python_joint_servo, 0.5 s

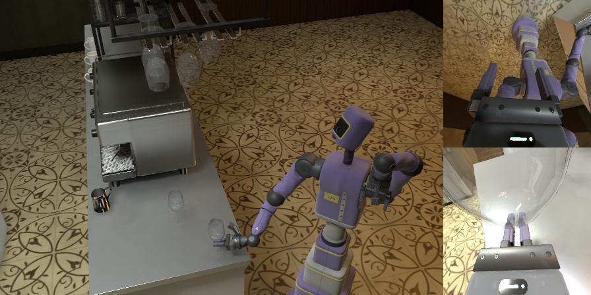R joints 12 31 -21 55 -55 -60 -61, 340 -461 66, 40 -89 -22, -91 -41 0, 7. L joints 169 21 -141 65 -27 115 -155, 289 161 593, -1 0 -100, 0 -100 0, 68. Torso joints 440. Camera 1455 275 1666, -67 -41 -61, -51 86 -2
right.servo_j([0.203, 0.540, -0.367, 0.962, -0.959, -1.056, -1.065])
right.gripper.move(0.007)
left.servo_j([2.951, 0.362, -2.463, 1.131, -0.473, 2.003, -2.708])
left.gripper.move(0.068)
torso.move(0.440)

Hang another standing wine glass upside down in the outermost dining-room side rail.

right.servo_j([0.171, 0.557, -0.381, 1.046, -1.068, -1.175, -1.014])
right.gripper.move(0.000)
